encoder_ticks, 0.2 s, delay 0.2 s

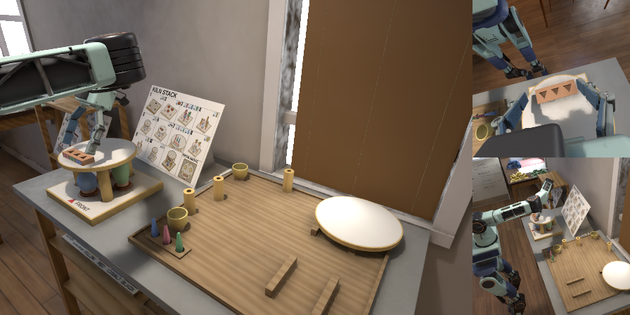R joints 9 84 82 74 -53 99 -115, 418 276 192, -54 -1 -84, -1 100 -1, 116. Torso joints 427. Base. Camera 52 -542 539, 73 52 -44, 59 -81 2
2148,3001,2986,2893,1448,3177,743,116,427,0,0,2048

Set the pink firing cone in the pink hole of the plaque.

2302,2955,2999,3043,1453,3119,887,116,427,0,0,2048
